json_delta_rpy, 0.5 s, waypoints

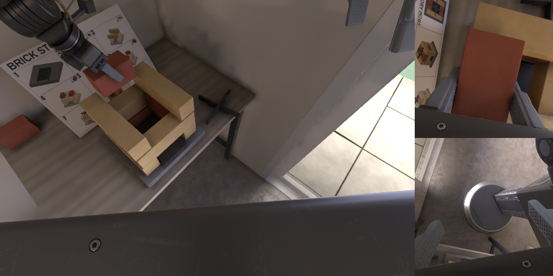R 321 -214 1246, -41 -21 -89, -90 25 35, 110. L 554 230 992, 25 -26 -93, -72 -69 0, 57. Base. Camera 115 -4 1379, 47 -4 -88, -8 -100 0

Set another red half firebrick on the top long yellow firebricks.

{"right": {"position": {"x": -0.5, "y": -0.2, "z": 0.1}, "rotation": {"roll": 0.0, "pitch": 0.1, "yaw": 0.0}}, "left": {"position": {"x": -0.8, "y": 0.2, "z": -58.4}, "rotation": {"roll": -0.1, "pitch": -0.1, "yaw": 0.0}, "grip": 0.43}, "base": {"forward": -0.3, "left": 0.0, "turn_left": 0.0}}
